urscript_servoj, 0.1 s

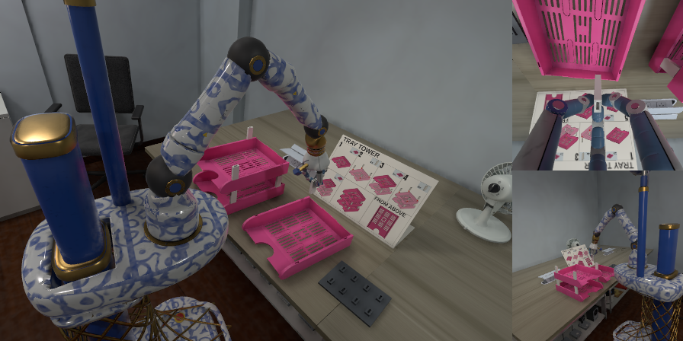R joints -2 30 1 106 6 27 -74, 586 39 215, 30 7 -95, 29 94 16, 6, tips 0 -12 146, 11 6 146, -8 5 144. Torso joints 573. Base. Camera -45 -612 822, 41 72 -56, 89 -44 10
servoj([-0.0409, 0.5151, 0.0096, 1.8451, 0.1037, 0.4744, -1.2883])
rq_move(243)
set_thumb([0.000, -0.012, 0.146])
set_index([0.011, 0.006, 0.146])
set_middle([-0.008, 0.005, 0.144])
set_torso([0.573])
set_base([0.000, 0.000, 0.0000])

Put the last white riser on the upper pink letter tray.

servoj([-0.2210, 0.4933, -0.0399, 1.8156, 0.0557, 0.5322, -1.0975])
rq_move(255)
set_thumb([0.000, -0.006, 0.143])
set_index([0.004, -0.001, 0.141])
set_middle([-0.006, 0.004, 0.143])
set_base([0.000, 0.000, -0.0001])
